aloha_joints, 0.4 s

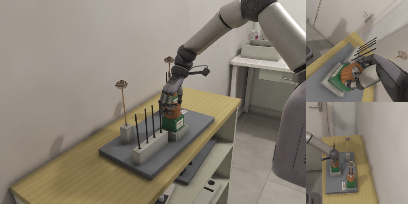R joints 140 9 -4 90 39 -59 -118, 504 -131 132, 0 0 -100, 7 100 0, 50, tips 13 9 105, 18 71 106, 3 72 105, -11 68 102. Torso joints 773. Base. Camera 40 543 548, 58 -69 -43, -78 -62 -5
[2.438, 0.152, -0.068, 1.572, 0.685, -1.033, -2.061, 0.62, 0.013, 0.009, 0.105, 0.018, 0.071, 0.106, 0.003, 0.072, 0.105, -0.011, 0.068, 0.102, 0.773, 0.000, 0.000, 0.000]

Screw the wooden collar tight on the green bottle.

[2.612, 0.110, -0.077, 1.896, 1.024, -0.539, -1.799, 0.43, 0.016, 0.041, 0.097, 0.017, 0.051, 0.103, 0.004, 0.061, 0.103, -0.010, 0.064, 0.101, 0.773, 0.000, 0.000, 0.000]
